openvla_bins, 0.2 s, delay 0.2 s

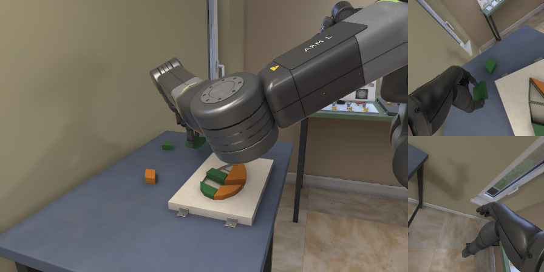R 403 -260 1108, 3 94 33, -76 -19 62, 96, tips 15 -12 123, 21 106 124, 4 106 125, -13 107 122, -28 104 102. L -27 6 804, 6 91 40, -22 40 -89, 23, tips 15 -20 125, 15 -72 125, 6 -45 63, -10 -42 56, -22 -42 51. Camera 1201, -3 -94 -33

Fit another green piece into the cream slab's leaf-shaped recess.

128 128 128 128 128 128 255 128 128 128 128 128 128 128 128 128 128 128 128 128 128 128 132 130 122 130 156 138 22 128 128 128 128 128 128 128 128 128 128 128 128 128 128 128
